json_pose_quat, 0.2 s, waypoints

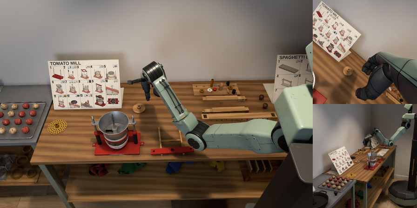R 517 510 1070, 2 1 -100, 98 19 2, 56, tips 19 14 149, 31 90 150, 8 88 150, -13 49 79. Base. Camera -423 375 1948, 70 7 -72, 8 -100 -2
{"arm": {"position": [0.517, 0.510, 1.070], "rotation": [0.003, 0.635, 0.773, 0.012], "gripper": 0.056, "thumb": [0.019, 0.014, 0.149], "index": [0.031, 0.090, 0.150], "middle": [0.008, 0.088, 0.150], "ring": [-0.013, 0.049, 0.079]}, "base": [0.000, 0.000, 0.000]}

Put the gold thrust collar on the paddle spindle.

{"arm": {"position": [0.551, 0.473, 1.052], "rotation": [0.005, 0.637, 0.771, 0.011], "gripper": 0.044, "thumb": [0.019, 0.025, 0.149], "index": [0.031, 0.086, 0.150], "middle": [0.008, 0.085, 0.150]}}
